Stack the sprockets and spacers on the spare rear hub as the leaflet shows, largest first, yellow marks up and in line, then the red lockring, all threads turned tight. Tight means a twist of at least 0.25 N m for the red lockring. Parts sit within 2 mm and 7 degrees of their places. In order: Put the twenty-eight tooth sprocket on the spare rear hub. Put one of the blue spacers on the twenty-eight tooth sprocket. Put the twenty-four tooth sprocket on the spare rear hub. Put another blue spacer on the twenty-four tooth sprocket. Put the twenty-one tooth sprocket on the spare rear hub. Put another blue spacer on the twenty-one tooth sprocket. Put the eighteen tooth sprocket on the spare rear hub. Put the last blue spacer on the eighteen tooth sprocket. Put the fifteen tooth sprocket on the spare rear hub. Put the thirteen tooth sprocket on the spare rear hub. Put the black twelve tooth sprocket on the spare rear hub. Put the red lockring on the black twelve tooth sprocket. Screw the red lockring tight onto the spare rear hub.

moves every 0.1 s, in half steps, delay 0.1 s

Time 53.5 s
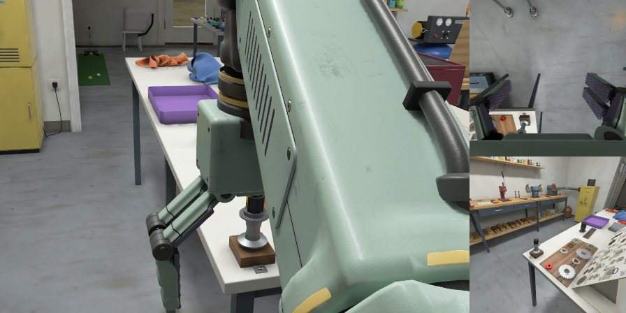C522 R506559330500600500404500473120e524538251

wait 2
B501502499
B502503498
B503505497
B504507497
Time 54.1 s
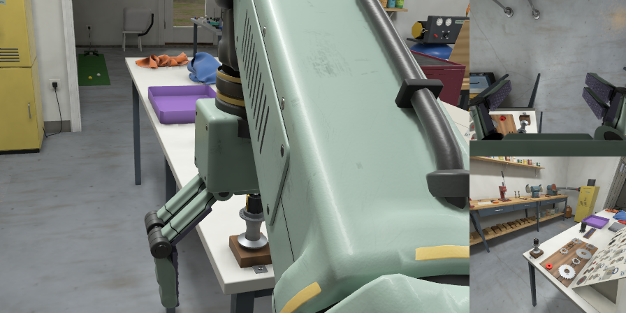C522 R506559330500600500404500474120e524538251

B504509496
B505510495
B506511494
B507512494
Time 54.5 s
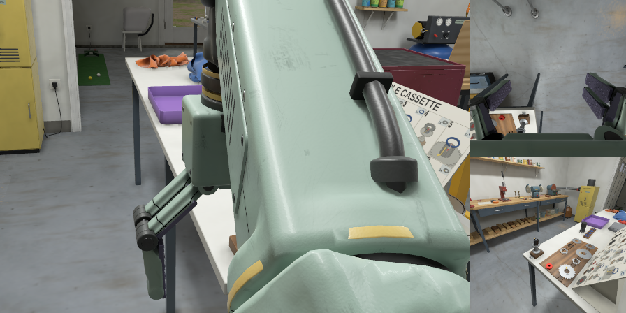C522 R503559333500600500403500475120e520538253

B508515493
B510517492
B510518491
B511519490
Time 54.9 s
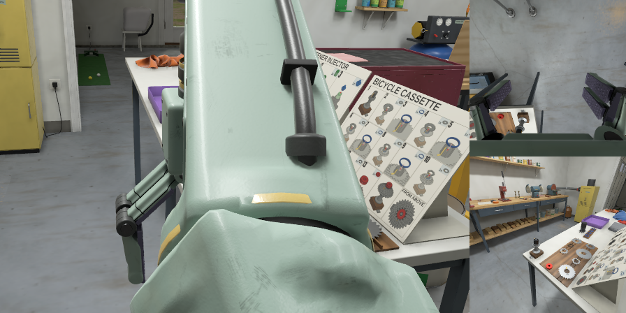C522 R499559336500600500403500477120e514538257

B511520490
B513522489
B513524488
B514526487
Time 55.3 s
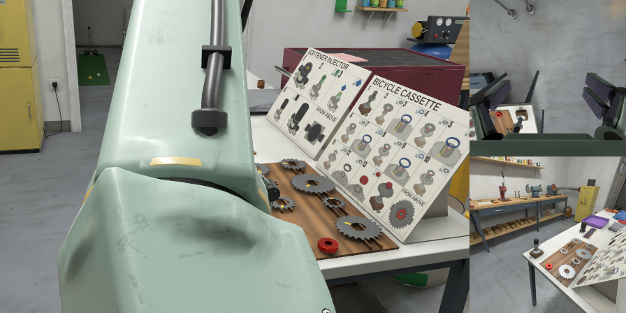C522 R493559342500600500402500479120e506538262

B515527487
B516527486
B517528485
B517531484
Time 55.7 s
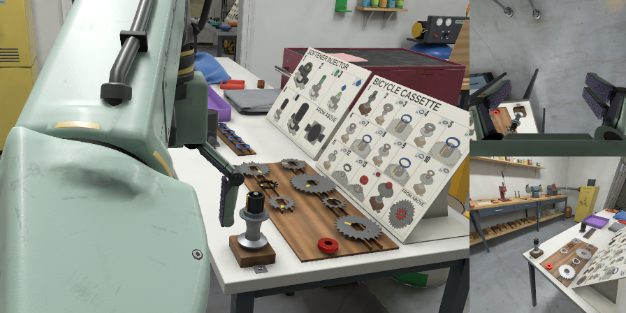C522 R485559350500600500401500483120e495538270

B518532485
B518533484
B520534483
B520535482
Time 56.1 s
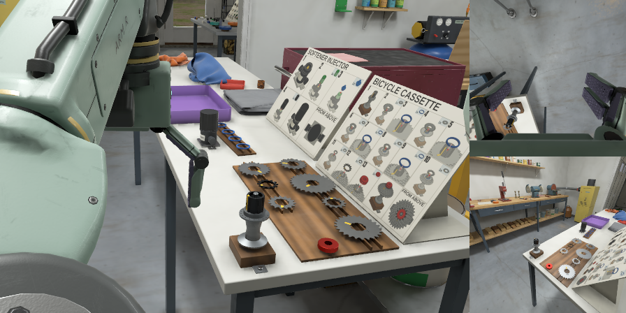C522 R475559361500600500401500489120e482538279

B521536482
B521537481
B522539480
B522539480
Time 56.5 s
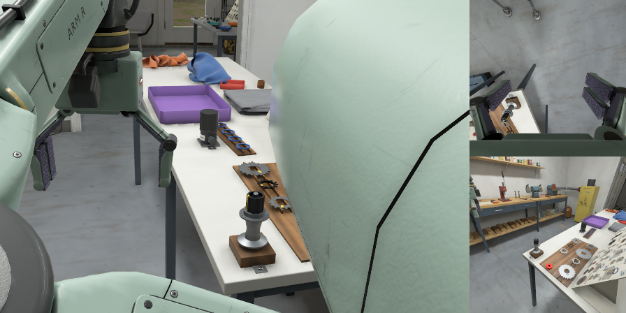C522 R465559374500600500400500494120e468538291

B523540480
B524541480
B525543479
B525543478
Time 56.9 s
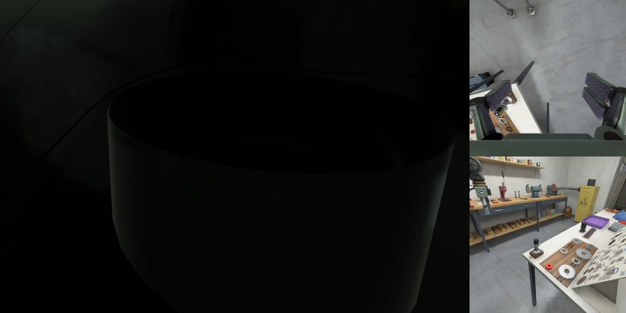C522 R457559385500600500400500499120e453538305

B524543478
B525544477
B526544477
B526545478
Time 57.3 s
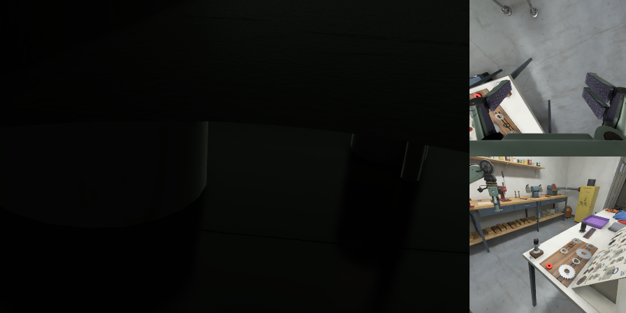C522 R447559401500600500400500506120e438538321

B527546477
B526546477
B527547476
B527548476
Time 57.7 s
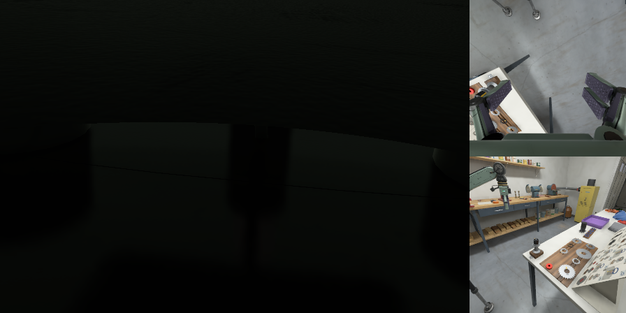C522 R436559420500600500401500513120e424538338

B528548476
B527547476
B527547476
B528547476
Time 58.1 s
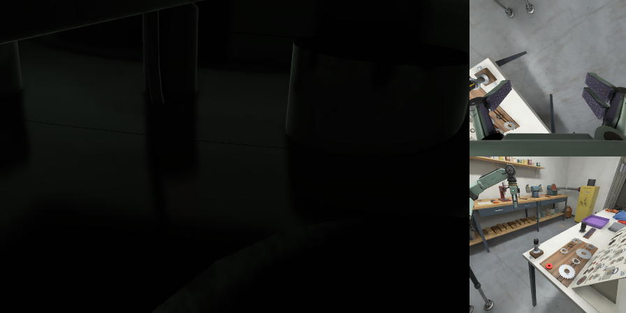C522 R428559439500600500402500520120e409538358

B528548476
B527547476
B527548476
B527547476
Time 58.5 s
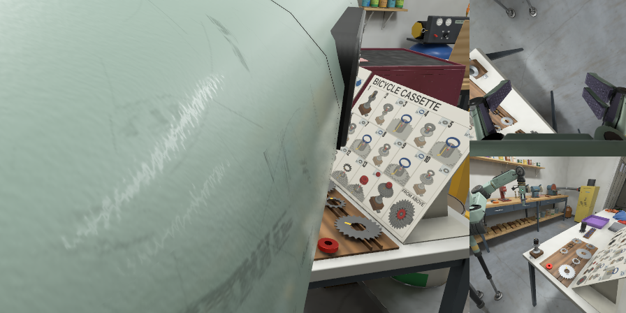C522 R421559458500600500404500527120e397538379

B528549475
B528548476
B528548476
B527546477
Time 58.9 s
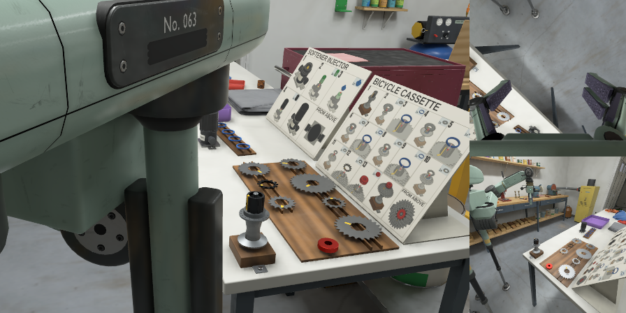C522 R415559478500600500406500534120e386538400

B527546477
B526546477
B526546476
B526545477
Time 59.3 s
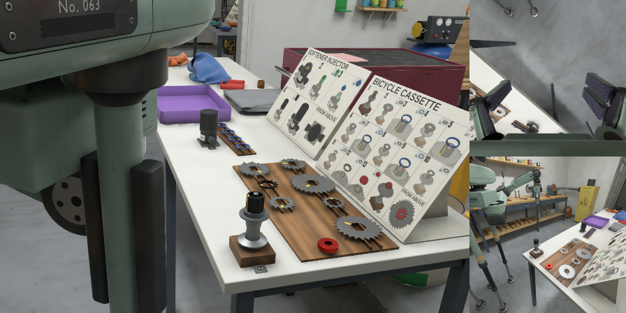C522 R411559497500600500409500540120e376538422

B526544478
B526544478
B524543478
B524543478
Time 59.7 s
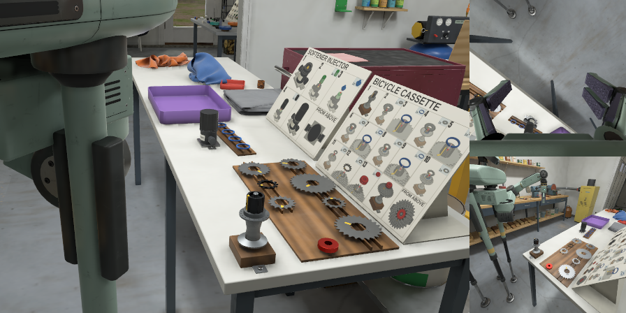C522 R409559516500600500411500546120e369538443

B523541479
B523540480
B524540480
B523539480
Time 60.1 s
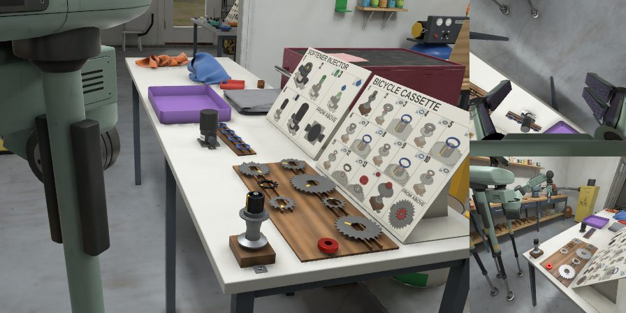C522 R408559533500600500414500552120e363538463

B522538481
B520537482
B520536482
B520535482
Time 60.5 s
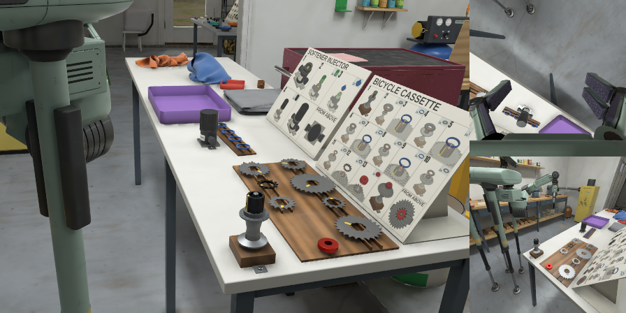C522 R407559549500600500417500556120e359538483

B520534482
B519533484
B518532484
B517530485
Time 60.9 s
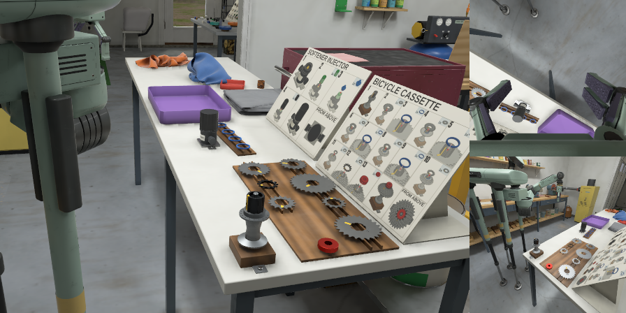C522 R408559564500600500420500561120e356538500

B516528486
B516528486
B514526487
B514526487
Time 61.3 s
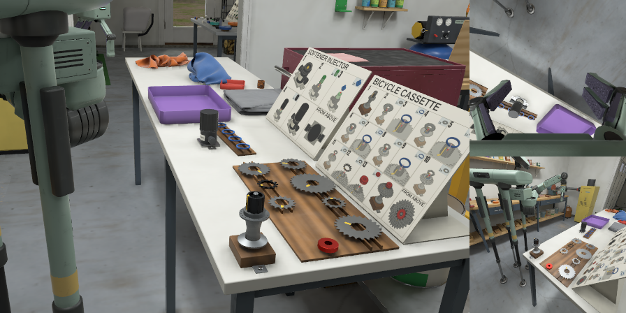C522 R409559576500600500423500564120e354538514

B513524488
B513522489
B512520490
B511519490
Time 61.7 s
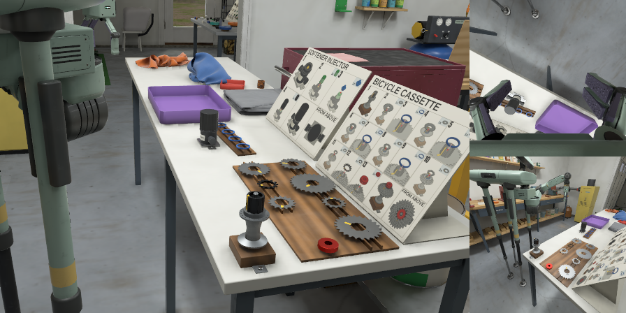C522 R410559586500600500425500566120e353538526

B509517491
B508516492
B508515493
B508513494
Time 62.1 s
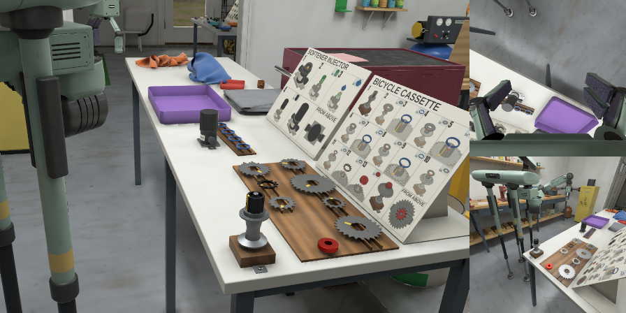C522 R411559592500600500427500568120e353538535

B506511495
B505509495
B504508495
B504506497
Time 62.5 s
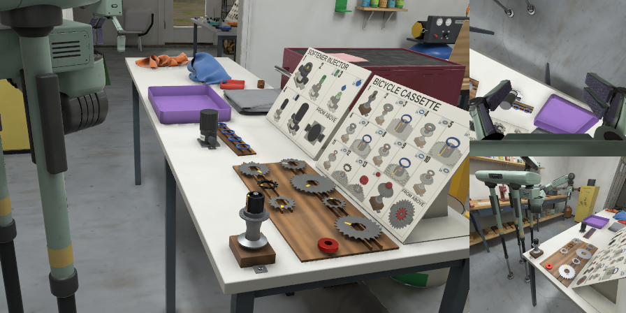C522 R412559597500600500428500569120e353538541

B503505498
B502503499
hold
hold
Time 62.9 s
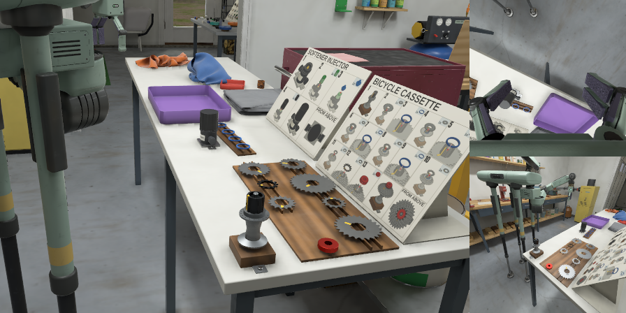C522 R412559599500600500429500570120e353538543

hold
R510504494500496500500e502490496
R524508487500490500500e503482492
R543514479500486500500e507480496
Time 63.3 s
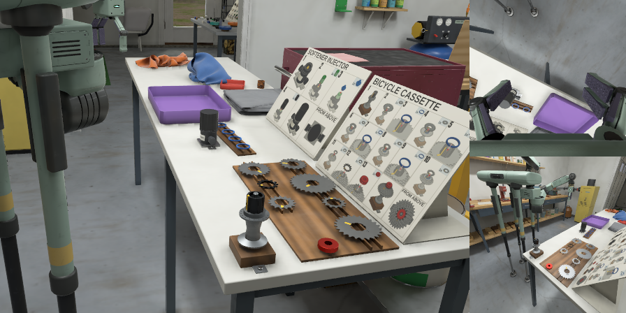C522 R414559598500600500427500568120e353537543

R559520470500484500500e512486505
R579526460500482500500e518498521
R588530455500482500500
R595532451499484498500e532502536
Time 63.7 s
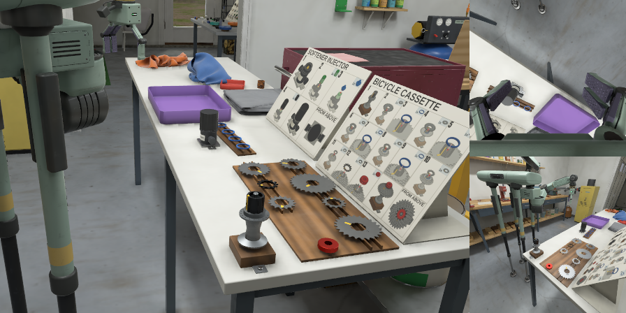C522 R427564591499600500419499559120e356534544

R597532450499482498500e538502541
R595532451500482497500e544504544
R597532450500482497500e551498543
R594532450499482498500e562510552
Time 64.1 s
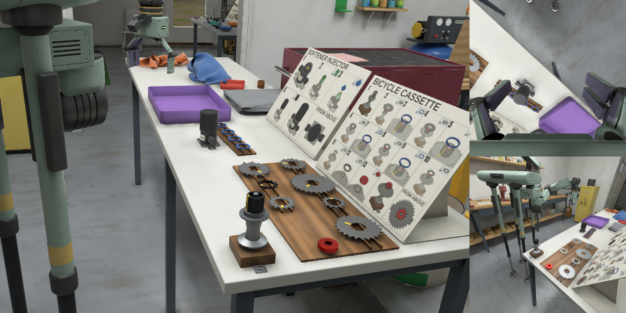C522 R448571581500600500412500548120e364534553

R597532450500482500500e569508551
R595532451500484500500e572492540
R595532451499484498500e578498541
R597532450500482497500e586512547
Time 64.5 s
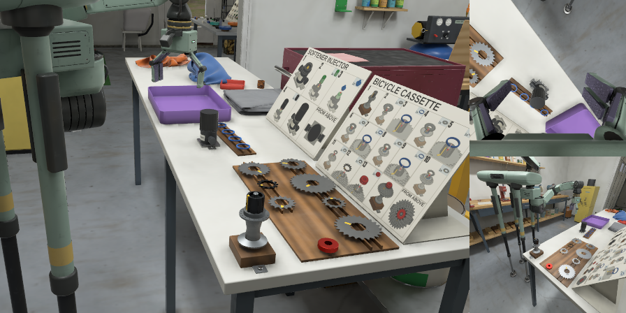C522 R468578570499600500407499536120e378533563

R597532453500482497500e588510540
R595532451500482497500e597516538
R597532450500482500500e603516533
R595532451499482498500e602510523
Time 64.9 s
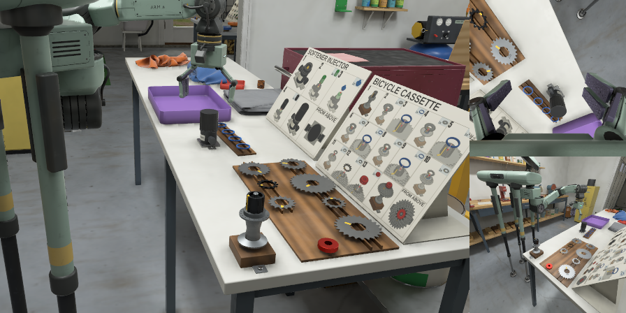C522 R488585560499600500403499523120e398535572

R598532451500482497500e608524520
R597532450500482497500e607526513
R595532451502482499500e603512500
R595532451502482499500e603502490
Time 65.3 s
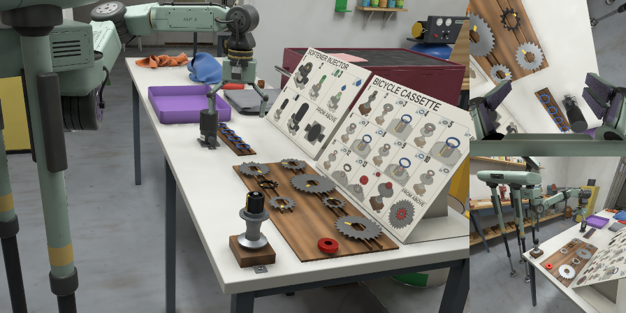C522 R507591551499600500401499512120e421539576

R597532450500484497500e603504484
R597532453499482498500e601508479
R595532454499482498500e598510473
R595532454500482497500e596512467
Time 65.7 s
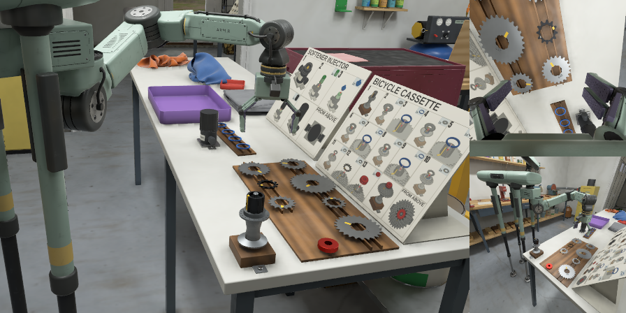C522 R529598539499600500400499497120e443540573

R597532453500482497500e596516461
R595536454500482497500e592520457
R591542455502484499500
R570550465502486499500
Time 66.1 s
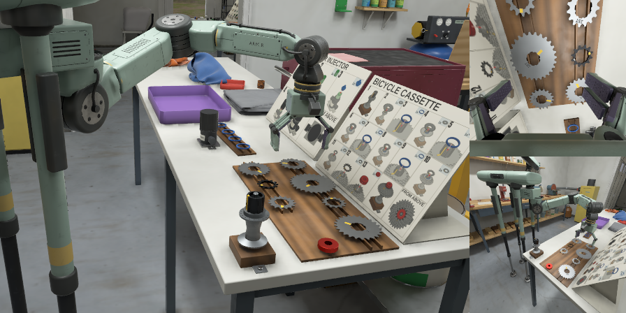C522 R550606529499600500401499484120e464543564

R548554476500486497500
R526546490500490497500
R508534501500494497500
R501520502
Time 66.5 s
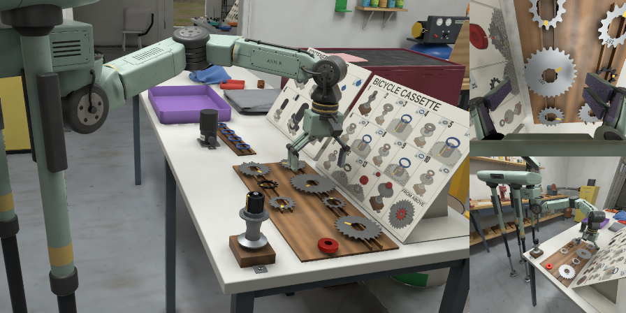C522 R559616524499600500403499475120e475550558

R500510503
hold
R498502501
R500502500
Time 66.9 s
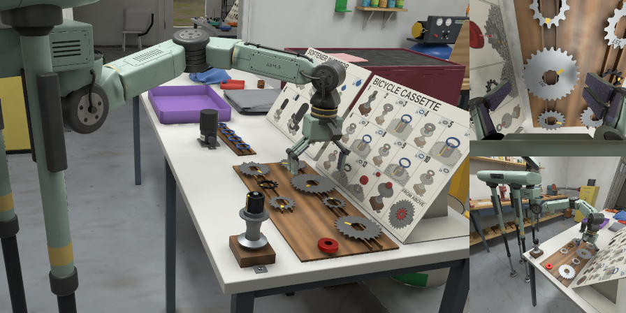C522 R559618525500600500403500475120e475551559

hold
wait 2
R493506501
R490514501e494498505
R493528501e495502504
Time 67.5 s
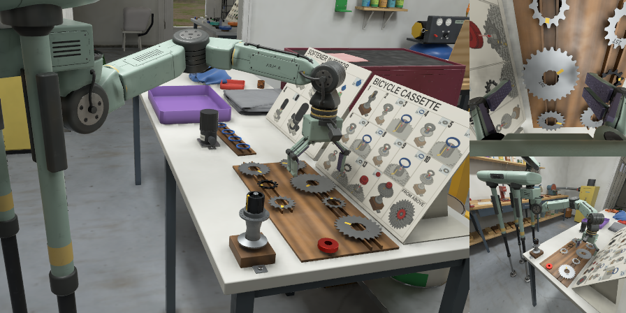C522 R558619524500600500403500475120e475552559

R497538500
R497538500
R500526500
R500512500
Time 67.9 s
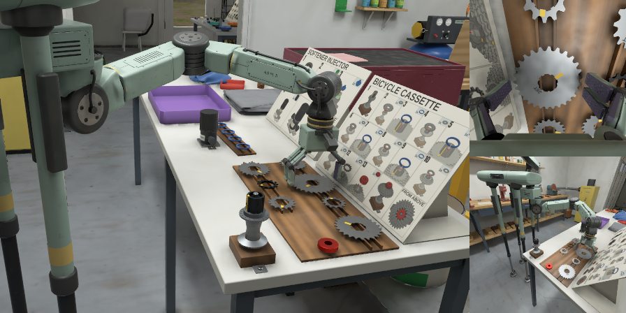C522 R557625525500600500403500475120e475554560

R500504500
hold
R500500500500500500488
hold
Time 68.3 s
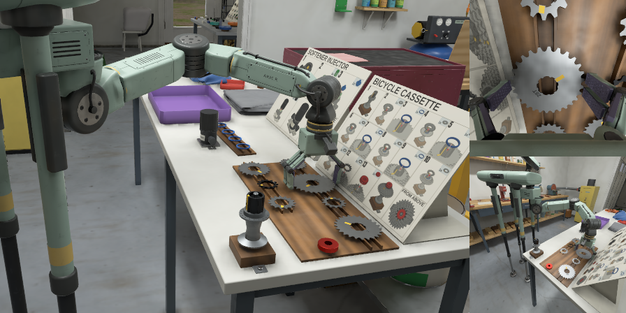C522 R557627525500600500403500475120e475555560

hold
hold
hold
hold
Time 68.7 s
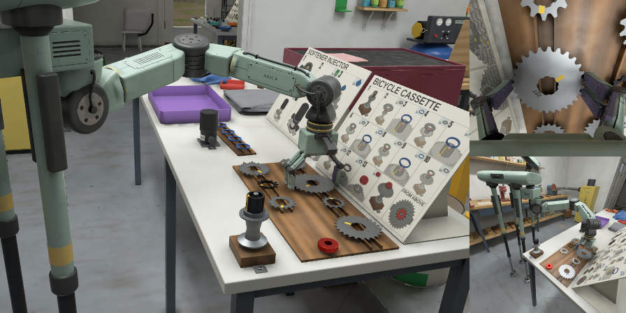C522 R557627525500600500403500475115e475555560

hold
hold
R500488500
R499474498
R492456488500504500500
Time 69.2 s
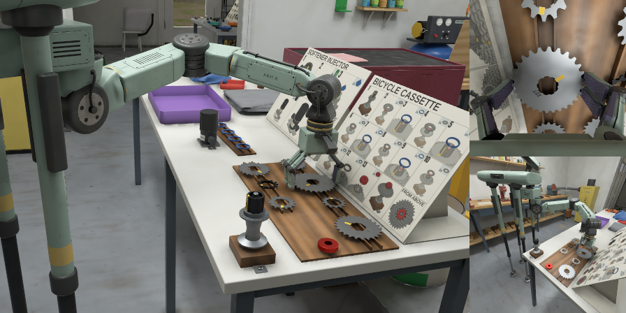C522 R557626524500600500403500475115e475555560

R486442472500510500500
R474434449500516500500e493458492
R462436429501518502500
R455442418500518500500
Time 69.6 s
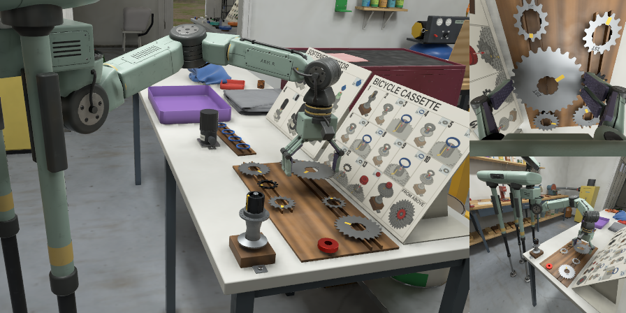C522 R554615519500600500402500481115e473549560

R453446413498520501500
R455448415498520501500
R454448410500520503500e517492483
R452450412501518502500e520494480
